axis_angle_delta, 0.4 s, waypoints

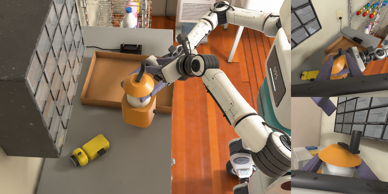R 627 5 239, 66 75 0, 75 -66 0, 88. L 553 -14 360, 55 -54 -64, -71 -71 0, 42. Camera 542 760 1215, 3 -60 -80, -100 -6 0

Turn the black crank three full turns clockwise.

right position: 4.6 -8.2 0.5; rotation: 0.02 -0.06 -1.00 5.9; gripper: 7.8
left position: -4.7 4.6 2.2; rotation: 0.45 0.72 0.52 0.4; gripper: 11.9
